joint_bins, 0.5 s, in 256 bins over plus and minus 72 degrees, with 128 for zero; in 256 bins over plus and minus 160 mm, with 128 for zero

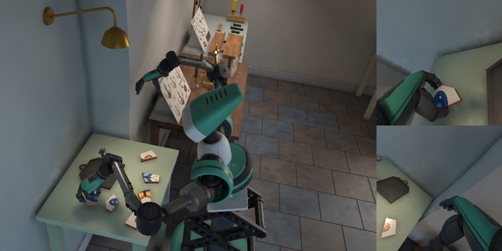R joints 22 120 40 114 115 -83 41, 434 -257 331, -1 0 -100, 100 0 -1, 96, tips 15 -12 123, 21 106 124, 4 106 125, -13 107 122, -28 104 102. L joints 104 49 -84 106 52 -93 87, 605 208 46, 0 0 -100, -84 -54 0, 47, tips 15 -15 124, 24 -78 125, 6 -77 125, -10 -40 59, -21 -40 54. Torso joints 125. Base. Camera 186 1294 1294, 2 -81 -59, -99 -9 10

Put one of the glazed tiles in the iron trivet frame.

128 128 128 128 128 128 128 255 128 128 128 128 128 128 128 128 128 128 128 128 128 128 128 137 77 118 79 138 100 175 86 128 128 128 128 128 128 128 128 128 128 127 126 128 127 126 127 128 128 128
